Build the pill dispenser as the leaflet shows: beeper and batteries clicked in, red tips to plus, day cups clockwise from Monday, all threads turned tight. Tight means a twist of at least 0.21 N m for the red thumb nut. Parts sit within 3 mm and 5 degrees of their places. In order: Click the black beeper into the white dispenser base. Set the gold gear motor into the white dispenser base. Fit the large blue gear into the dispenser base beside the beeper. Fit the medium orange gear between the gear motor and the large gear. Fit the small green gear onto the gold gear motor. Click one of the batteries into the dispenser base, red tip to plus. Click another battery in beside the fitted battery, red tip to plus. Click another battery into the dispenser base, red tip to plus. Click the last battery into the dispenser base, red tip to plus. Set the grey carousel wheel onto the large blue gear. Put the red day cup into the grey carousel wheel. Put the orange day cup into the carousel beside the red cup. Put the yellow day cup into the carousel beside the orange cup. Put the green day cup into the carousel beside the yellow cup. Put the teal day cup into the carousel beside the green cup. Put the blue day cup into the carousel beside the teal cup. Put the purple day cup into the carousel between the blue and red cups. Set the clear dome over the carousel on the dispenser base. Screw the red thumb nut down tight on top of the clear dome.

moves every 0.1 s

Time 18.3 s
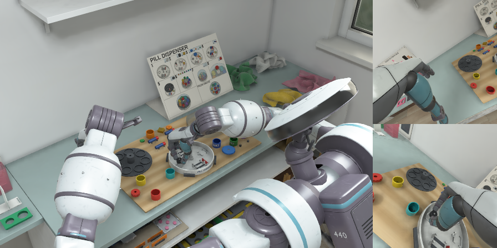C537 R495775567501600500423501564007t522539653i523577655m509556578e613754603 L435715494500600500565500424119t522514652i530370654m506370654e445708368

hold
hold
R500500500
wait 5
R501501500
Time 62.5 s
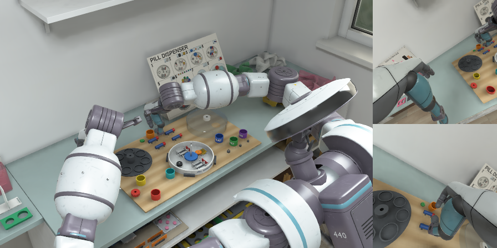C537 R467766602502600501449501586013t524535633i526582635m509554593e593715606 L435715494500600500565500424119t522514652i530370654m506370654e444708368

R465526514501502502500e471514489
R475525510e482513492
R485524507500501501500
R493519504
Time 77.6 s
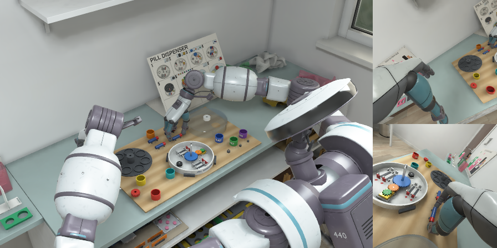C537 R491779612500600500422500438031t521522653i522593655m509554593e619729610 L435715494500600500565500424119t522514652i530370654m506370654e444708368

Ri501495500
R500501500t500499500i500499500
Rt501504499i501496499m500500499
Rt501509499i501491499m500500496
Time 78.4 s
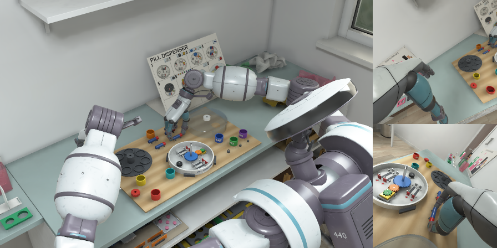C537 R491778612501600500422501437027t521525653i522590655m509554587e618729610 L435715494500600500565500424119t522514652i530370654m506370654e444708368

R503479487m500500496e506487502
R507479476m500500496e512489502
R511483464e517492502
R514490458500501500500i501488498m500500496e519495502
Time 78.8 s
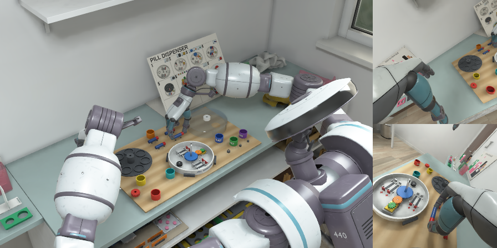C537 R494771603501600500422501437027t521525653i522590655m509554582e622724611 L435715494500600501565500424119t522514652i530370654m506370654e445708368

R514496457e518496502
R512502462
R509505468m500502499
R507507478
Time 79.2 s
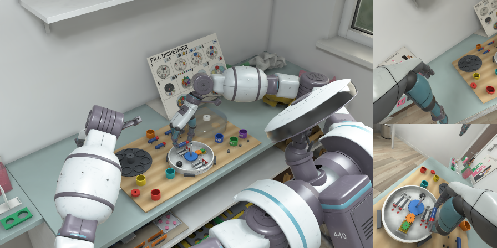C537 R498771588501600501422501438027t521525653i522590655m509555579e628724612 L435715494500600500565500424119t522514652i530370654m506370654e444708368

R504509487
R502507495
hold
hold
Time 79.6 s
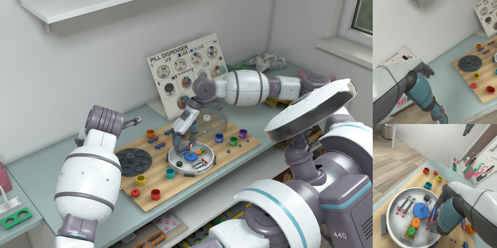C537 R500774584501600500422501438028t521525653i522590655m509556579e629725612 L435715494500600500565500424119t522514652i530370654m506370654e444708368

hold
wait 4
R499501500
hold
R499502500
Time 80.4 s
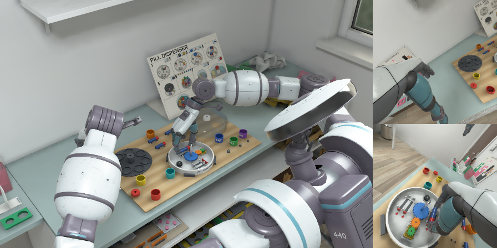C537 R499774584501600500422501438028t521525653i522590655m509556579e629725612 L435715494500600500565500424119t522514652i530370654m506370654e444708368

R499503500
R500504500
R500505500
R500505500
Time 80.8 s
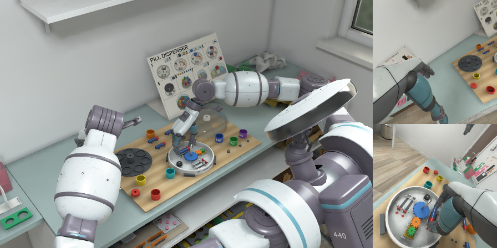C537 R499776584501600500422501438028t521525653i522590655m509556579e629726612 L435715494500600500565500424119t522514652i530370654m506370654e444708368

R500504500
R500502500
R500501500
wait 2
Rt501506499i501494499
Rt500499500i500499500
Ri500501500
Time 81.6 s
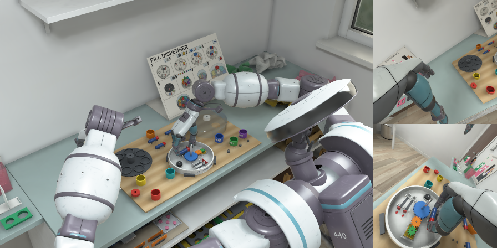C537 R499776584501600500422501438029t521523653i522590655m509556579e628727611 L435715494500600500565500424119t522514652i530370654m506370654e444708368

hold
Rt500499500i500501500
R500501500i500501500
Rt500496500i499504500
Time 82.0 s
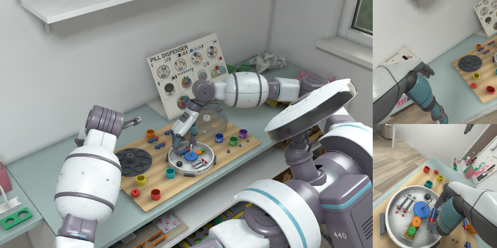C537 R499776584501600500422501438031t521522653i522592655m509556579e628727611 L435715494500600500565500424119t522514652i530370654m506370654e444708368

Rt500496500
hold
Rt500499500i500501500m500499503
Rt500501500m500499507
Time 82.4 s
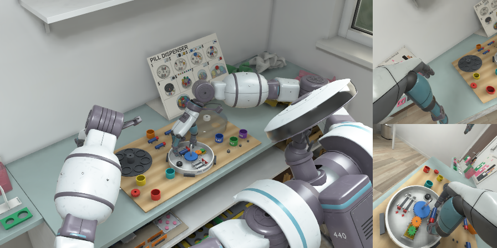C537 R499776584501600500422501438036t521519653i521595655m509556581e628727611 L435715494500600500565500424119t522514652i530370654m506370654e444708368

Rm500500507
Rm500500508
Rm500500506
Rm500499506
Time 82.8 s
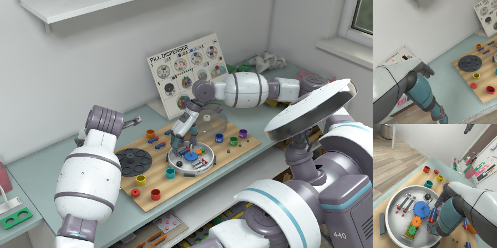C537 R499776584501600500422501438035t521520653i521595655m509555590e628727611 L435715494500600500565500424119t522514652i530370654m506370654e444708368

R500499500
R500495500
R500491500
R500489500
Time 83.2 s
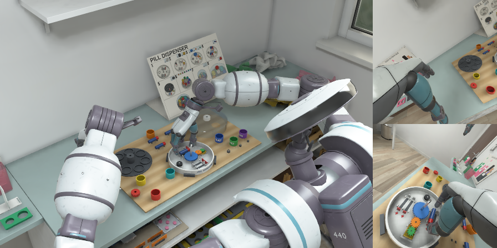C537 R499774584501600500422501438034t521520653i521595655m509554593e628726612 L435715494500600500565500424119t522514652i530370654m506370654e444708368

R500489500t500502500i500498500e501491501
R501493501t500505500i500495500e501494500
R503497503t500508500i501491500e504497500
R505501506t500510500i501490500
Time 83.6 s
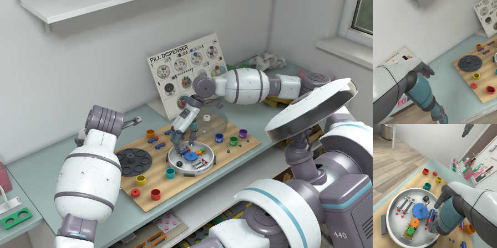C537 R500772585501600500422501438026t521526653i522589655m509554593e629724612 L435715494500600501565500424119t522514652i530370654m506370654e445708368

R507501508t500510500i501490500
R507500509t500508500i501495500
R508500509t500503500i500496500
R506500507t500503500i500498500
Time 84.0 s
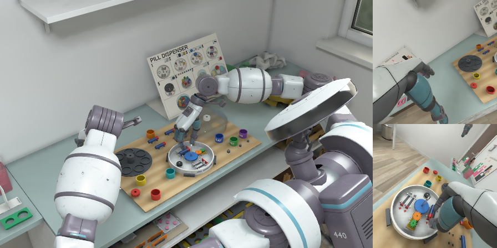C537 R503772589501600500422501438014t521534653i523581655m509554593e632724612 L435715494500600500565500424119t522514652i530370654m506370654e444708368

R504501505t500503499i500495499m500500499
R502501502t500499500i500499500m499500500
Rt500501500i500498500
Rt501506499i501494499m500500498
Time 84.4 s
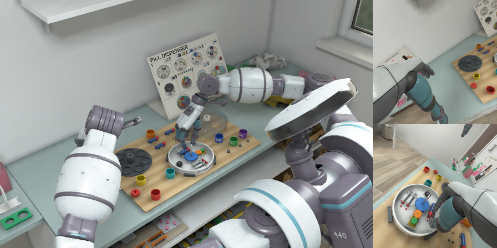C537 R504772589501600500422501438011t521535653i523579655m508554592e633725612 L435715494500600500565500424119t522514652i530370654m506370654e444708368

Rt500499500i500501500m500500501
Rt500499500m500500501
R500501500
R500503500
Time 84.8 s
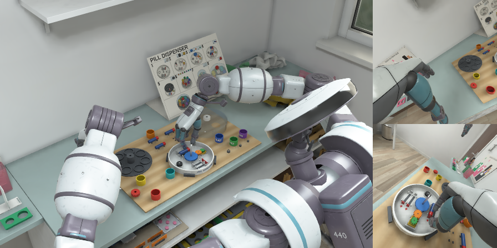C537 R504772589501600500422501438011t522536653i523580655m508554593e633725612 L435715494500600500565500424119t522514652i530370654m506370654e444708368

R500505500
R500506500
R500506500
R500508500
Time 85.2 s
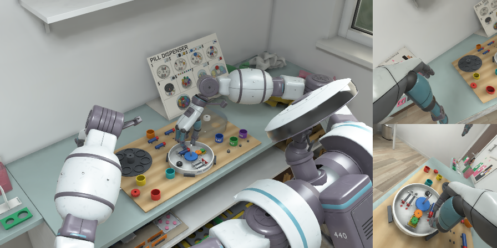C537 R504773589501600500422501438010t522536653i524579654m508554593e633726612 L435715494500600501565500424119t522514652i530370654m506370654e444708368

R500509501501500500500i500502501
R500511501i499503501
R500512501i499504501
R500513501
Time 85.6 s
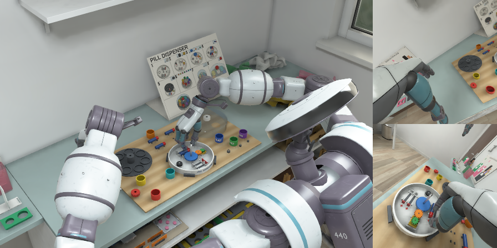C537 R504774589500600500422500437010t522536653i524577654m508554593e633726611 L435715494500600501565500424119t522514652i530370654m506370654e445708368

R500515502i499505501
R500516502i499506502
R499501501500500500500i498507502
R500501502500500499500
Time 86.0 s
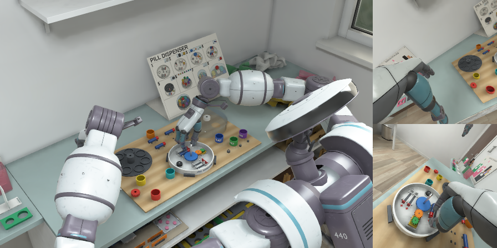C537 R503774589499600499422499437012t522536653i523581655m508554593e634727611 L435715494500600501565500424119t522514652i530370654m506370654e445708368

Ri498507501
Ri500501500
hold
Ri500499500
R500502501501501499500
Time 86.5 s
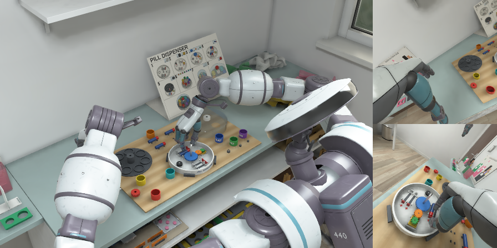C537 R503774589500600499422499437012t522536653i523582655m508554593e633727611 L435715494500600501565500424119t522514652i530370654m506370654e444708368

R499498501
R496493501500500500500i500499500
R486489503
R476490506t500498500i500501499
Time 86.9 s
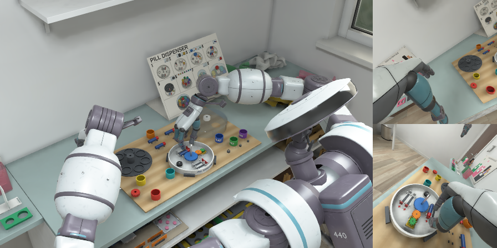C537 R501772590500600500422499438012t522535653i523582655m508554593e631726611 L435715494500600500565500424119t522514652i530370654m506370654e444708368

R465494510t500495500i500504499e464496499
R457497513t500491501i499508500e457494498
R455500513501500500500t500490500i499510500
R459503512t500489500i499511500
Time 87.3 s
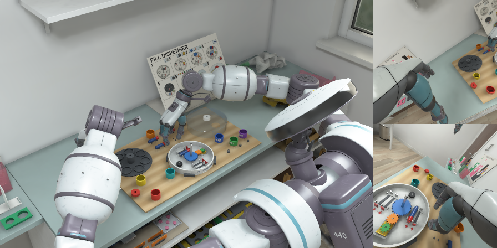C537 R486770594500600499422500437023t521528653i522589655m508554593e615725611 L435715494500600500565500424119t522514652i530370654m506370654e444708368

R466505510t500491500i499509500
R473507508
R483509505501500500500
R492509503
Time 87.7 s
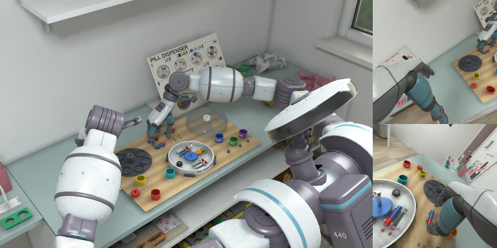C537 R474773597501600500422500437036t521519653i522597655m508554593e603727608 L435715494500600500565500424119t522514652i530370654m506370654e444708368

R499507501
hold
hold
hold
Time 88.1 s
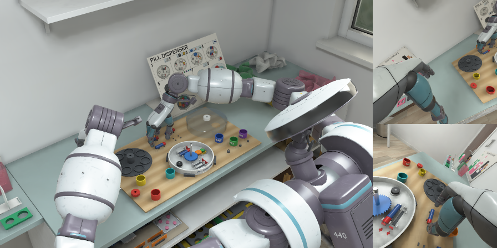C537 R474775598501600501422501437037t521519653i522597655m508554593e603727608 L435715494500600500565500424119t522514652i530370654m506370654e444708368

R499500500
hold
hold
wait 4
R501504500
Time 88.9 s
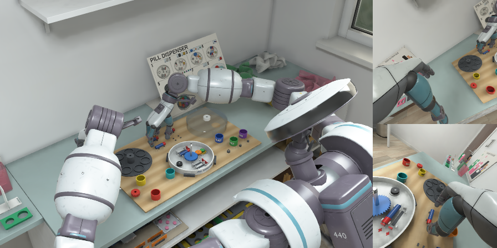C537 R474775598501600501422501437037t521519653i522597655m508554593e603727608 L435715494500600500565500424119t522514652i530370654m506370654e444708368

R501508500
R501511500
R500510501t500504500i500498500
R500508500t500507500i500495500e500500500
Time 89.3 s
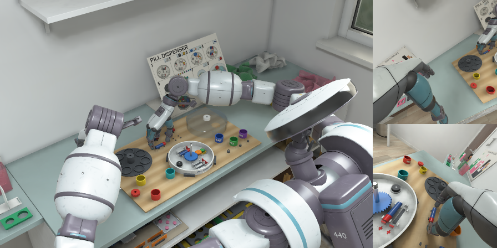C537 R474779598501600500422501437034t521521653i522597655m508554593e603729608 L435715494500600500565500424119t522514652i530370654m506370654e444708368

R500505500i500495500
Rt500505500i500495500
Rt500504500i500494500
Rt500501500i500496500
Rt501505499i501492499m500500497
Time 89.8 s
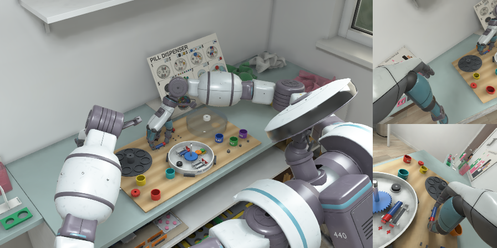C537 R474779598500600501422501437028t521525654i522593655m508554593e603729608 L435715494500600500565500424119t522514652i530370654m506370654e444708368

Rt501510498i501488498m500499496
Rt501511498
Rt501512498i502487498m500500496
R500498500m500500496
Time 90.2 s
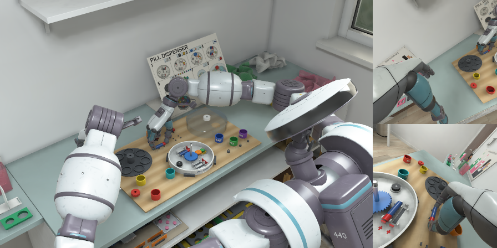C537 R474779598501600501422501437026t521526653i522591655m508554588e603729608 L435715494500600500565500424119t522514652i530370654m506370654e444708368

R499495499m501500496
R503489497t501512498m501500496
R511484495
R521482492m500500496
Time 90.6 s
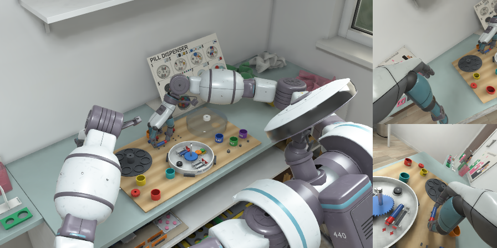C537 R477775596500600501422501437026t521526653i522591655m509554583e605727608 L435715494500600500565500424119t522514652i530370654m506370654e444708368

R531483487500501500500
R536487484m500501497e536491507
R537492485
R532498487
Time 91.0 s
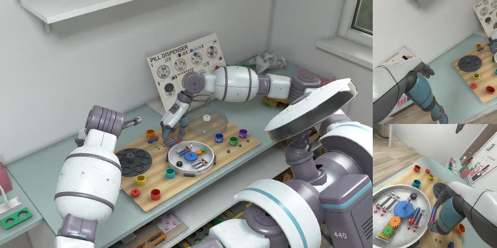C537 R491770591500600501421501438026t521526653i522591655m509555580e619724611 L435715494500600501565500424119t522514652i530370654m506370654e445708368

R525505489m500501499
R516509493
R508510497
R502508499
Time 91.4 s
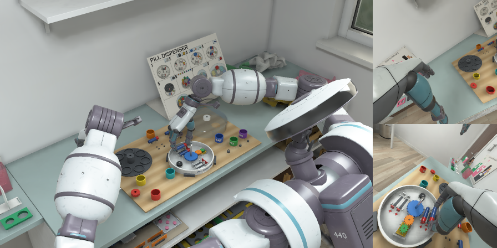C537 R496773588500600501422501438027t521526653i522591655m509556579e626726611 L435715494500600500565500424119t522514652i530370654m506370654e444708368

hold
hold
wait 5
R501500500
R501501501
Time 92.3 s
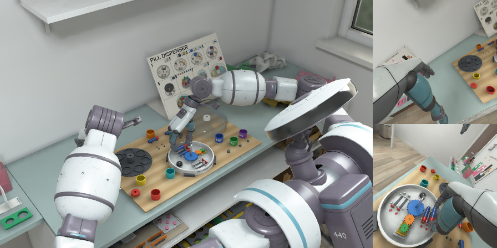C537 R496774588501600501422501438027t521526653i522591655m509556579e626727611 L435715494500600500565500424119t522514652i530370654m506370654e444708368

R501502501
R501503501
R500503500
R500503500
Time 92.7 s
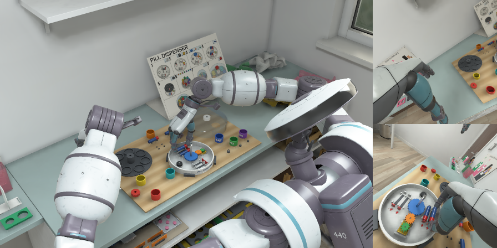C537 R497775588501600501422501438027t521526653i522591655m509556579e626727611 L435715494500600500565500424119t522514652i530370654m506370654e444708368

R500503500
R500504500
hold
hold
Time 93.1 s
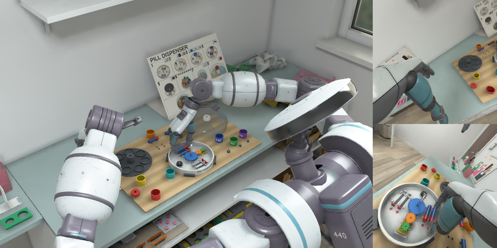C537 R497776588500600501422501438027t521526653i522591655m509556579e626728611 L435715494500600500565500424119t522514652i530370654m506370654e444708368

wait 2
Rt501506499i501494499
Rt500501500i500499500
Rt500499500i500501500
hold
Rt500499500i500501500
